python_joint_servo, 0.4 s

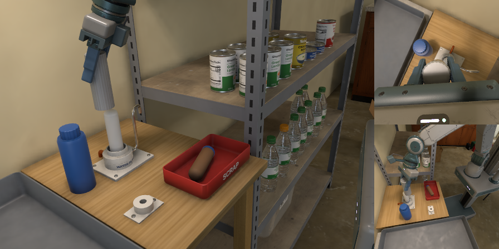R joints -26 32 -24 91 30 38 -33, 683 121 251, 40 15 -91, 36 -93 0, 41. Torso joints 578. Base. Camera 207 571 418, 45 -78 -43, -88 -48 -6
arm.servo_j([-0.457, 0.550, -0.418, 1.588, 0.515, 0.666, -0.581])
arm.gripper.move(0.041)
torso.move(0.578)
base.move(0.000, 0.000, 0.000)

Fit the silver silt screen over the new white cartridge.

arm.servo_j([-0.381, 0.578, -0.407, 1.514, 0.531, 0.723, -0.639])
arm.gripper.move(0.031)
torso.move(0.577)
